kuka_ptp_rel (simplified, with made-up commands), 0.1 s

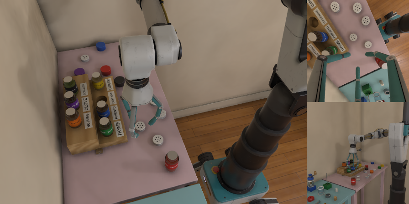R joints 82 34 -94 121 79 -86 -34, 476 -42 135, 2 1 -100, -53 85 0, 57, tips 0 -34 199, 31 17 200, -30 17 200. Torso joints 465. Base. Camera 528 386 796, -14 -60 -79, -98 22 0

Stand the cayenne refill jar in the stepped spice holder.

PTP_REL {A1 -0.58, A2 -2.55, A3 -0.39, A4 0.57, A5 -0.59, A6 -0.57, A7 3.21}
GRIP(56.5)
